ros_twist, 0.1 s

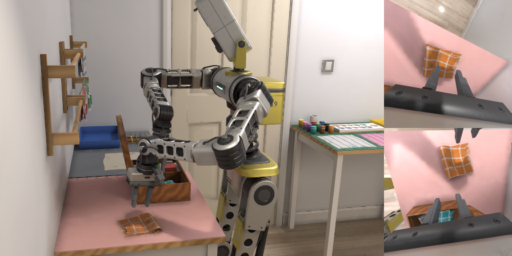R 368 64 171, 16 16 -97, 98 11 18, 37. L 445 224 110, 15 -8 -98, 97 19 13, 36. Base. Camera 572 1535 716, -22 -94 -25, -98 22 2

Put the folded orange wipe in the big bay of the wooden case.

right_twist: {linear: {x: -0.044, y: -0.194, z: 0.052}, angular: {x: -0.03, y: 0.18, z: -0.10}}
right_gripper: {position: 0.037}
left_twist: {linear: {x: -0.045, y: -0.027, z: -0.009}, angular: {x: 0.11, y: 0.07, z: 0.00}}
left_gripper: {position: 0.036}
cmd_vel: {linear: {x: 0.000, y: 0.000}, angular: {z: 0.00}}
